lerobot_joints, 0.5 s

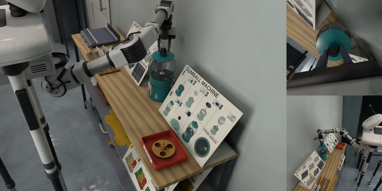R joints 31 114 -88 74 -67 98 -15, 813 91 301, 0 -1 -100, 87 -50 0, 40. Torso joints 680. Camera 197 -964 909, 34 72 -60, 91 -42 0
{"j1.pos": 30.5, "j2.pos": 114.5, "j3.pos": -88.5, "j4.pos": 73.7, "j5.pos": -67.0, "j6.pos": 98.3, "j7.pos": -15.0, "grip.pos": 36, "t1.pos": 679.6}

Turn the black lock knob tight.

{"j1.pos": 29.9, "j2.pos": 110.1, "j3.pos": -82.8, "j4.pos": 73.5, "j5.pos": -72.6, "j6.pos": 102.7, "j7.pos": -76.2, "grip.pos": 36, "t1.pos": 679.6}
